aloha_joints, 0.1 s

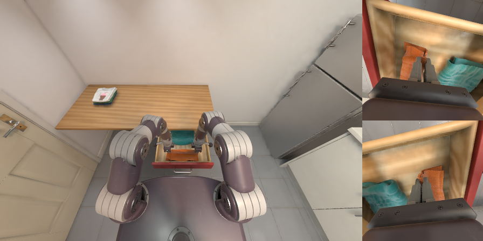R joints -11 57 43 70 0 10 -79, 420 -123 751, -1 0 -100, -100 1 1, 7. L joints -14 53 53 59 0 15 -76, 422 98 750, -1 0 -100, 100 0 -1, 12. Torso joints 786. Base. Head 0 52. Camera 19 0 1655, 61 0 -79, 0 -100 0
[-0.246, 0.925, 0.929, 1.029, 0.007, 0.261, -1.331, 0.13, -0.184, 0.991, 0.750, 1.223, -0.004, 0.183, -1.378, 0.08, 0.786, 0.000, 0.000, 0.000, -0.001, 0.906]

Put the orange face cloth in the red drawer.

[-0.246, 1.006, 0.884, 0.963, -0.022, 0.294, -1.312, 0.07, -0.177, 1.058, 0.721, 1.160, -0.010, 0.202, -1.379, 0.05, 0.786, 0.000, 0.000, 0.000, 0.000, 0.906]
